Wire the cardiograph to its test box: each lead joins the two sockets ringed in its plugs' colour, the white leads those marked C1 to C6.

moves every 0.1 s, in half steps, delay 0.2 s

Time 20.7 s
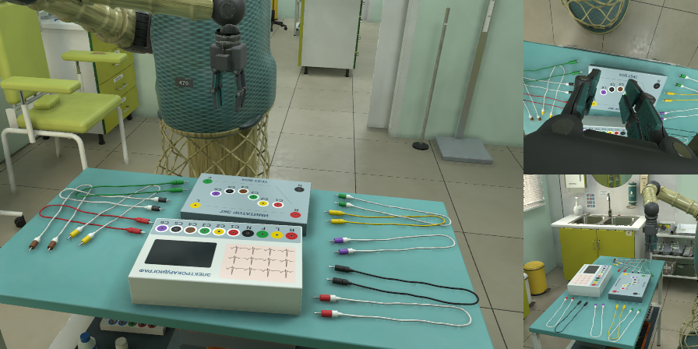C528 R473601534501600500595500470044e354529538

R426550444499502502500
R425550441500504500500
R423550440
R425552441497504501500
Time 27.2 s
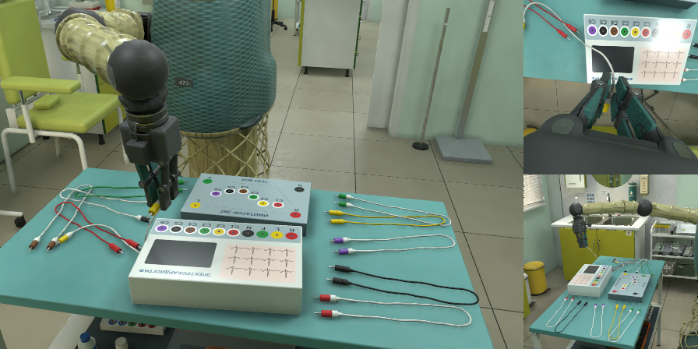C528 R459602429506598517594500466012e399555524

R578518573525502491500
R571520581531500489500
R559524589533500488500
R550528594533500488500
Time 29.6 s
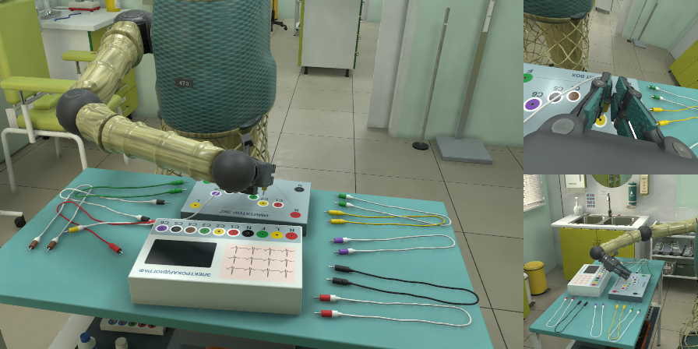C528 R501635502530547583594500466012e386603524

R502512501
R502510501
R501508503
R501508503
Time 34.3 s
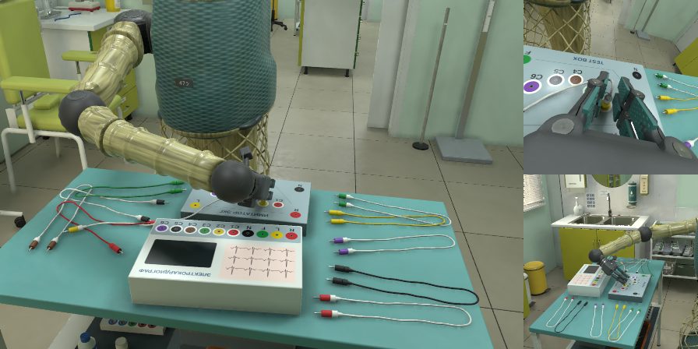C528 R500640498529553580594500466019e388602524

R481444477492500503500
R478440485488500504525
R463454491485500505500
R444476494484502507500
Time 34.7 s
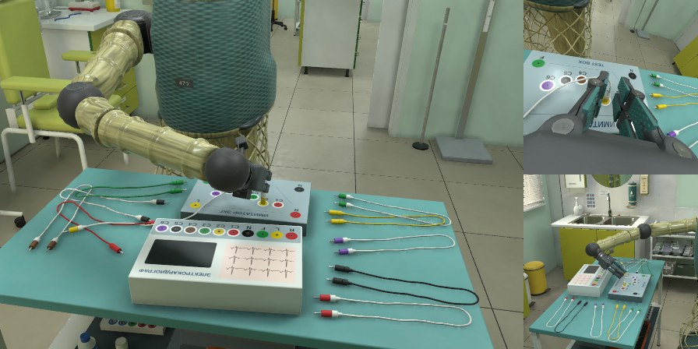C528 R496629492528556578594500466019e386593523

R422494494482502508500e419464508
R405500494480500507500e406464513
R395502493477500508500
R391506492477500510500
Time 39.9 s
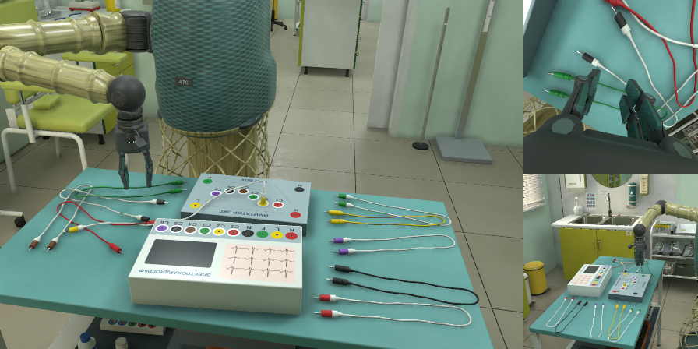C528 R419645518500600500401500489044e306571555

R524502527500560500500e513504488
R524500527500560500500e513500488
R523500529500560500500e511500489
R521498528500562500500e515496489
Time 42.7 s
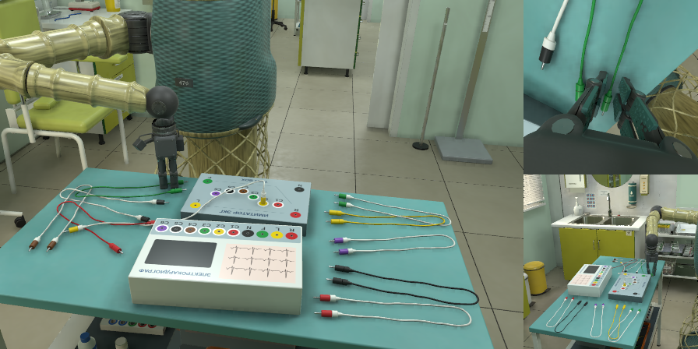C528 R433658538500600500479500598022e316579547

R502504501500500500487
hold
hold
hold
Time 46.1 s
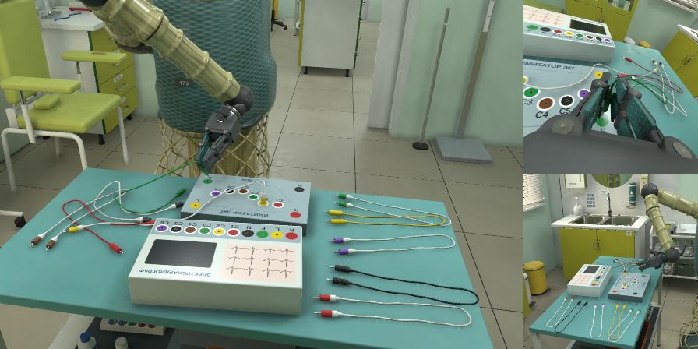C528 R462635522464545418408500540012e402527533

R500514500
R499510497
R498508499
R498506499
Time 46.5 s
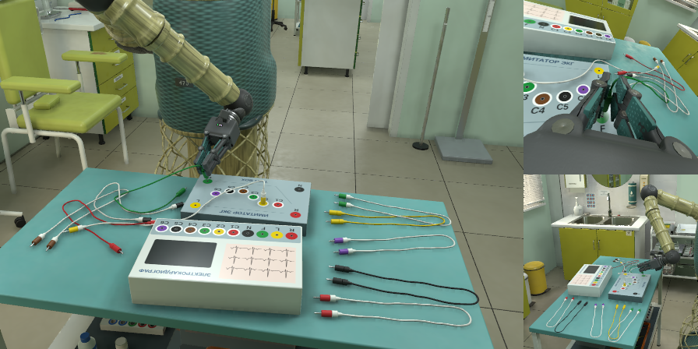C528 R461638522464545418408500540012e403529532

R498506499
R499506497
R499508497
R500506500
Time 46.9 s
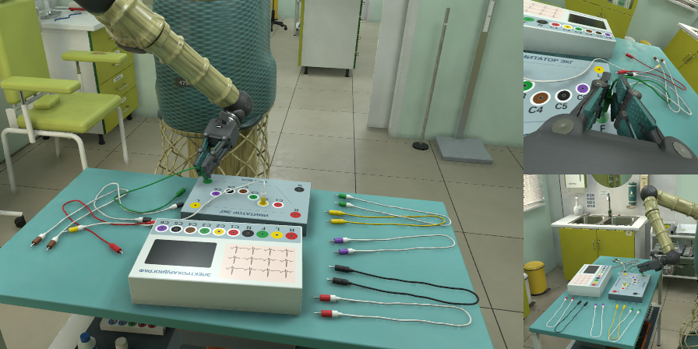C528 R461639522464545418408501540012e403530532

R501506503
R502506505502500501500
R503504508504500500500
R504504510507500499500
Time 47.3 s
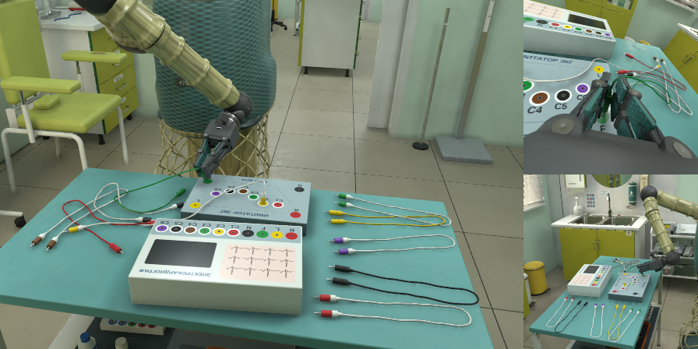C528 R461639522464544418408500540012e404530532

R507502516510498496500
R508502518510498496500
R507504516510500496500
R504506512510500497500
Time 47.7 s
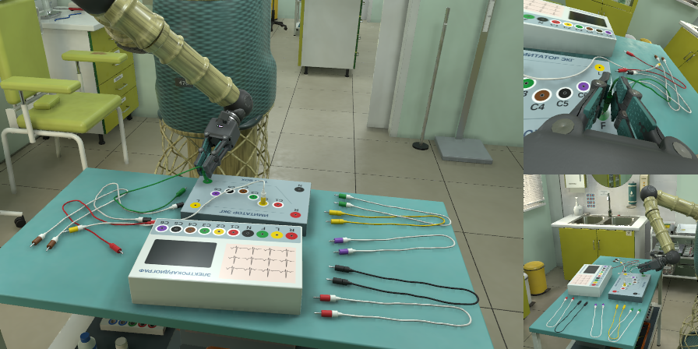C528 R462639524465549420408500540012e402530532

R504506510508500497500
hold
R503504508505500498500
hold
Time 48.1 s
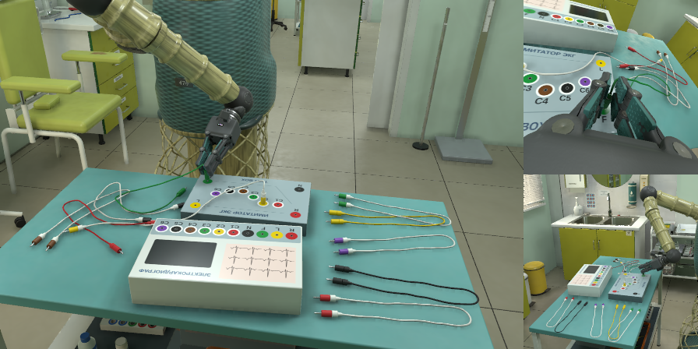C528 R463639525466551421408500540012e401531531

hold
R501506507
R503510508504500500500
R502512505
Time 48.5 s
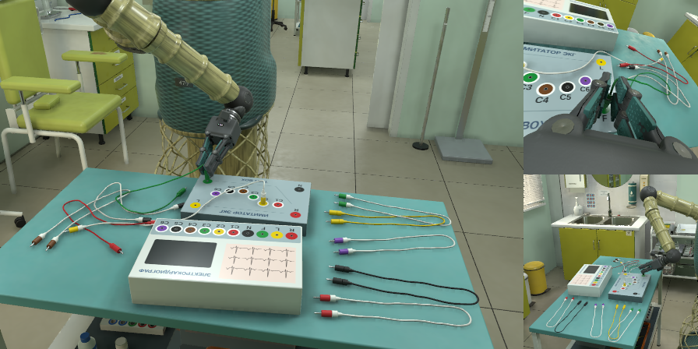C528 R463639525466551421408501540012e401531531

R501516503
R500518500
R498518499
R498516499
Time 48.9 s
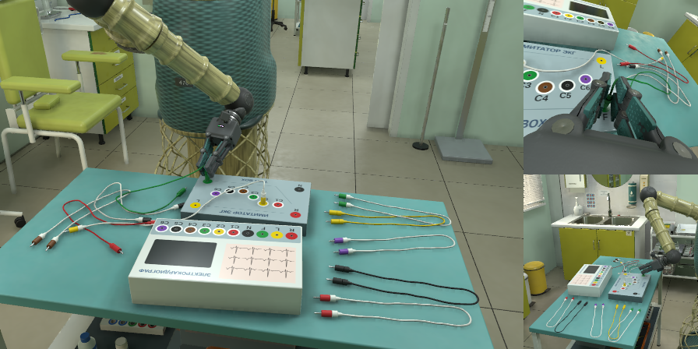C528 R463641525466552422408500540012e401532531

hold
hold
R498510499
R500504500
R500500500
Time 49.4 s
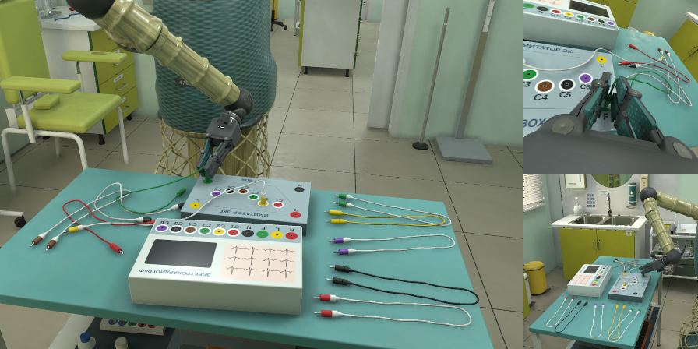C528 R463641525466552421408500540012e401532531

R500498500
hold
R499502502500500500510
R499502502500500500507
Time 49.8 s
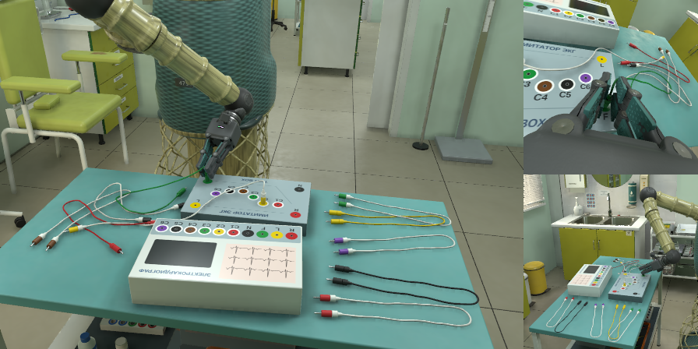C528 R463641525466553422408500540012e400532531

hold
hold
R500498500
R504490506
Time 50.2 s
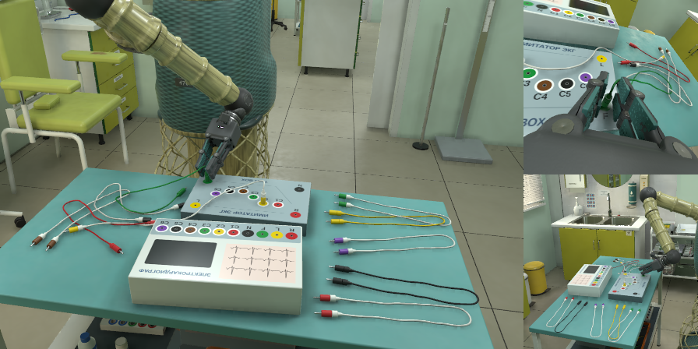C528 R463641525466553422408500540019e400532531

R507480514
R510468523
R511458526503502499500e500474511
R505448519509510495500
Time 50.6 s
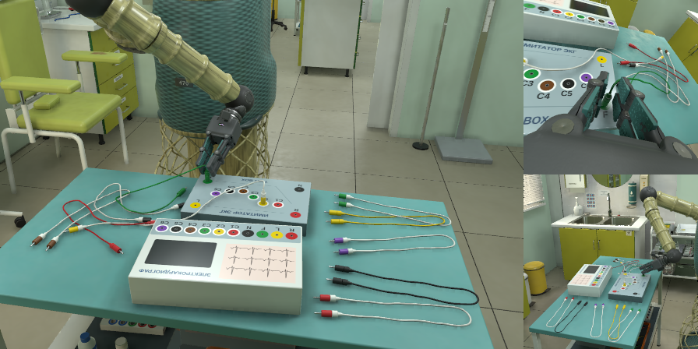C528 R464638527466553422408500540019e401530532

R498442506516518493525
R484454487519524491500
R472472469522528488500e428480512
R460490451524532484500e422476516
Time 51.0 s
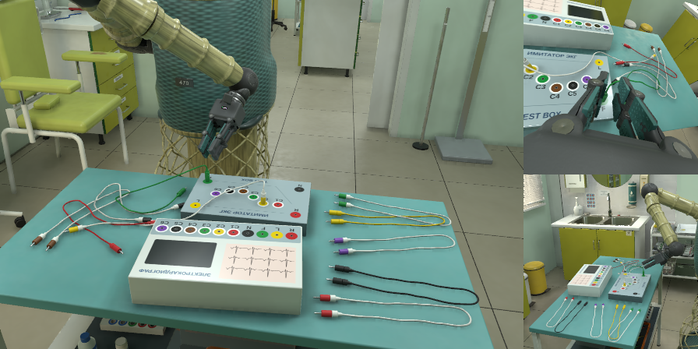C528 R464627530462560430412500548029e391526533

R451500441525536480500e406500509
R444508432526538474500
R438512425527540470500
R438514425526542469500
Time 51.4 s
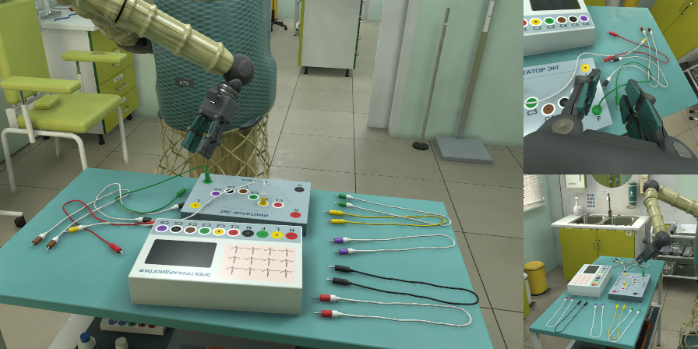C528 R455625520456577453427500568044e371526535

R442516426522542468500
R446526430519542465500
R449536434517542464500e401576514
R453546442513538464500e414580514
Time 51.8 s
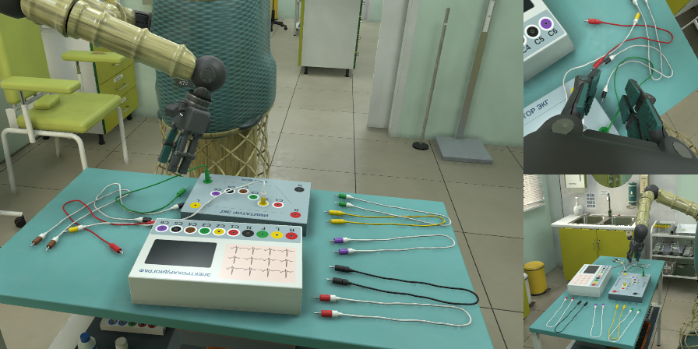C528 R442629503466592482452500588044e347539537

R460550449509536467500e424576516
R469546459505530472500
R478542469503524477500
R485530479502518484500
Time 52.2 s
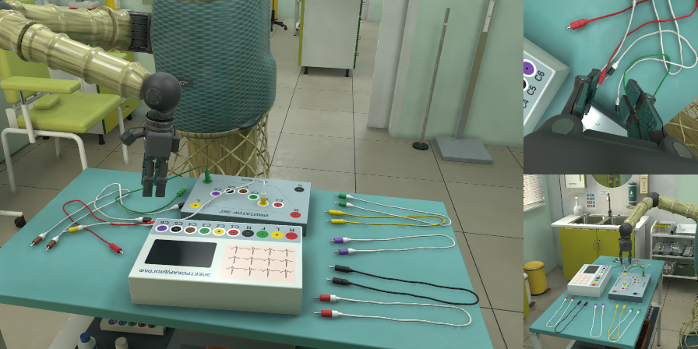C528 R431640490491600499482500598044e330555540

R490520487500512489500
R496508494
R501502498499500497500
hold
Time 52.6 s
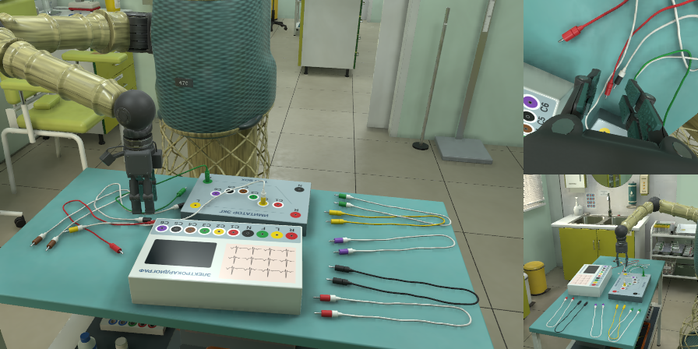C528 R428645487500600500491500600044e326561542

R500500500500500500500
R498502499500500500485
R493508495
R486518488
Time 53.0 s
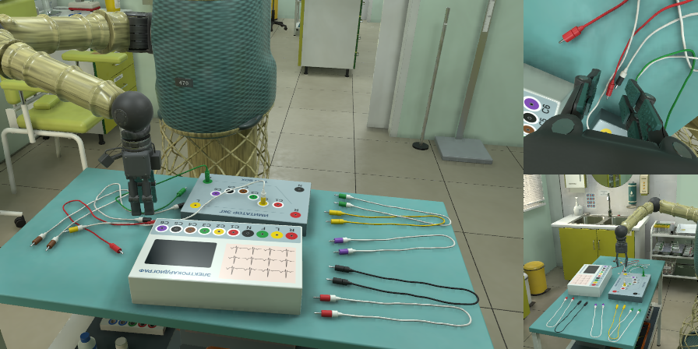C528 R428645487500600500491500600044e325561542

R478526480500498500500
R476532479
R485530485
R492526493
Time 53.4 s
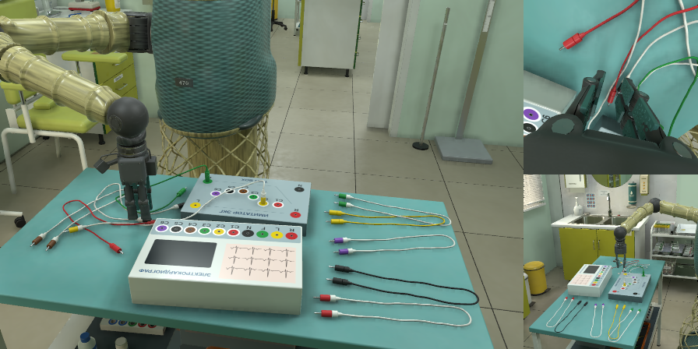C528 R424650483500600500490500600029e324564543

R498524499
R500522504
R499514513e495510502
R500506522e489508506
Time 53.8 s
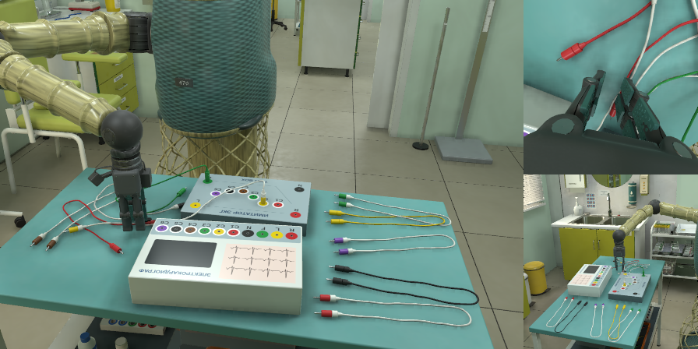C528 R423655482500600500490500600029e324567542

R501506524
R504510521
R514508514
R522506509
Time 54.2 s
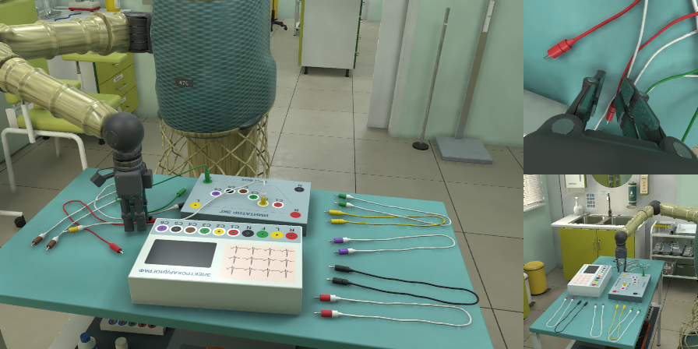C528 R423657487500600500490500600028e322568544

R524502504
R521500502
R511500500
hold
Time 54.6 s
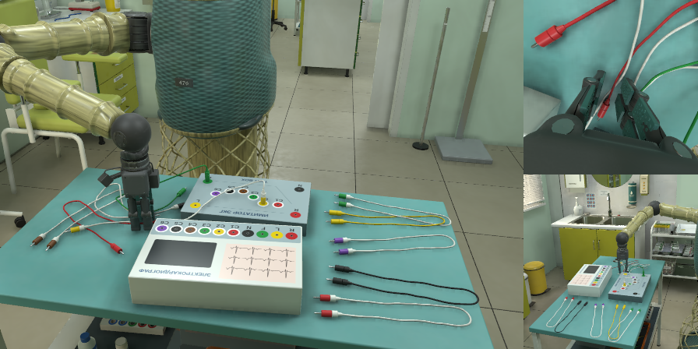C528 R427658488500600500490500600029e325568542

hold
hold
R502498501500500500493
R502498501500500500471
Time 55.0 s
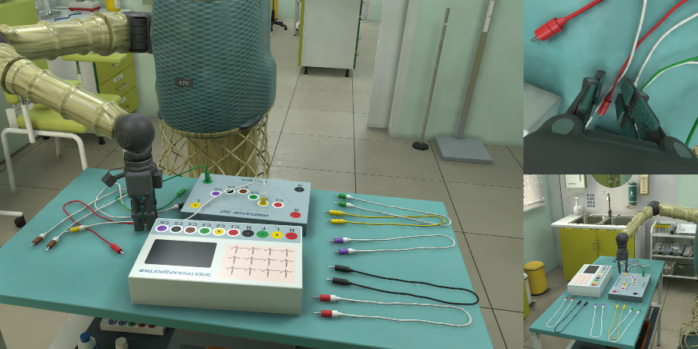C528 R428658488500600500490500600029e325568541

hold
hold
hold
hold
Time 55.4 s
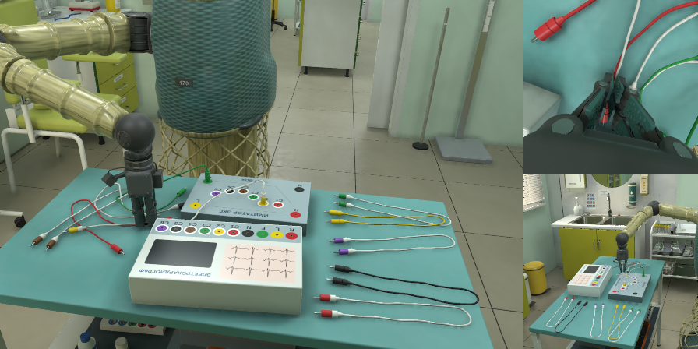C528 R428658488500600500490500600005e325568541

hold
R503500499499500502521
hold
hold
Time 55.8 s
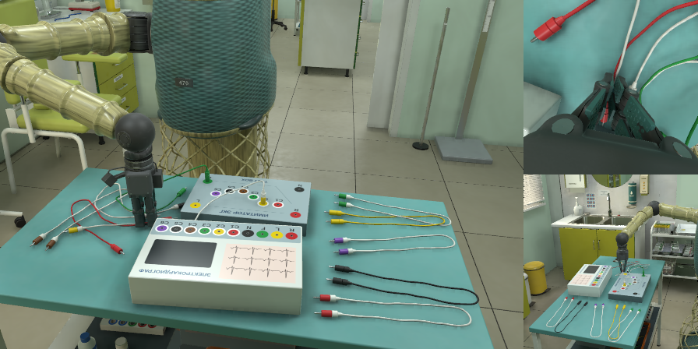C528 R428658488500600500490500600006e326568541

hold
hold
hold
R502494501500498500500
R506490502500498500491
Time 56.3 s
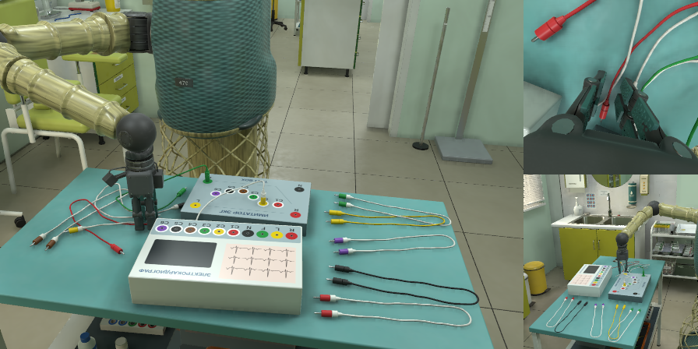C528 R428658488499600500490500600027e326568541

R512492503500498500500
R518498503500496500500
R519502501
R514506502501498498500
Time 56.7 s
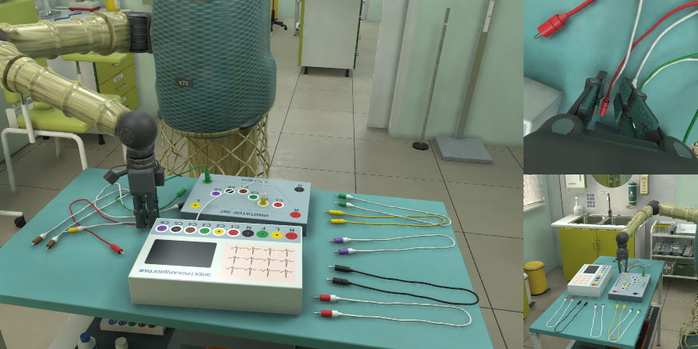C528 R430656488500600500489500599018e327567540

R508508501
R504510502
hold
hold
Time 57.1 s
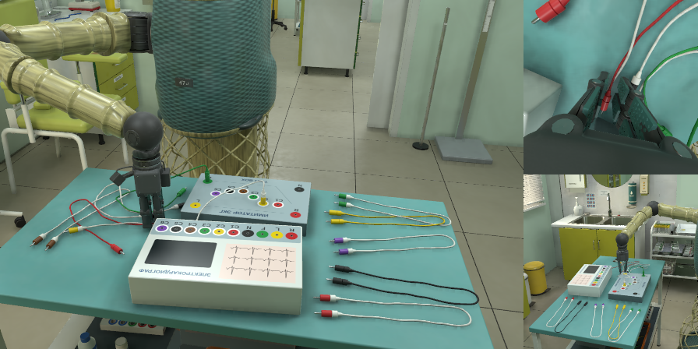C528 R433657488500600500487500599018e329568539

R500506500499500502482
hold
R500504500502498501500
hold
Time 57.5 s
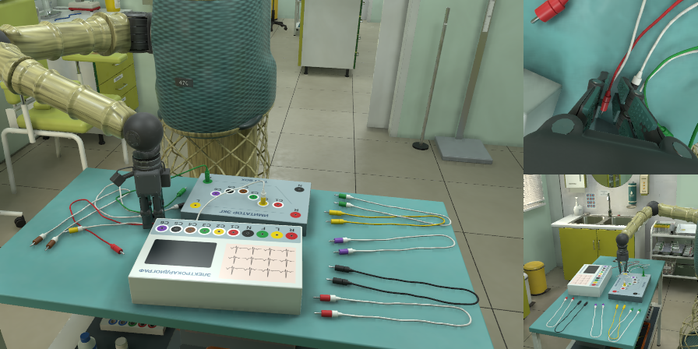C528 R433658488500600499487501599013e329568539

hold
hold
Re498520499
Re490540503
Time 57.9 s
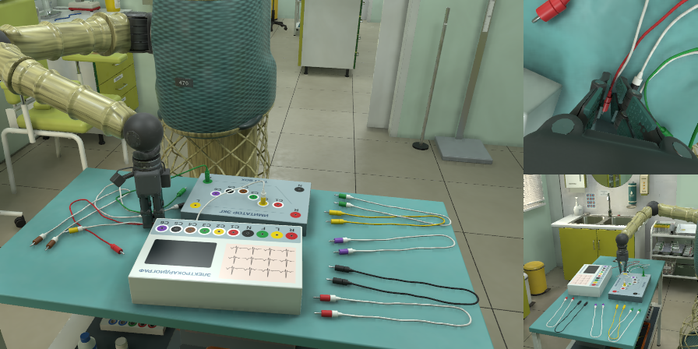C528 R433658488500600500487500599012e329568539

R502504501e488554504
Re490558503
hold
hold
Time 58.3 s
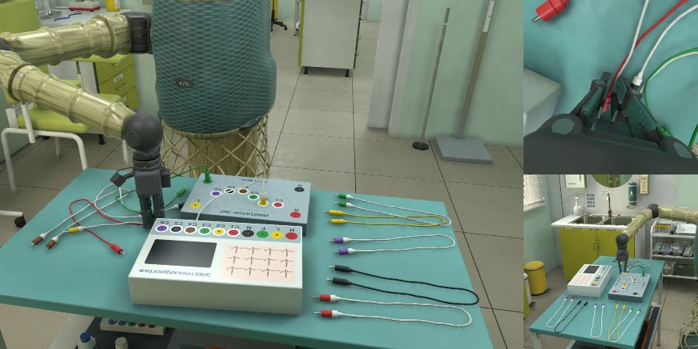C528 R433658488500600500487500599012e327578540

Re496572505
R502496501e490578509
R497486501e496532505
R506464500500496504500
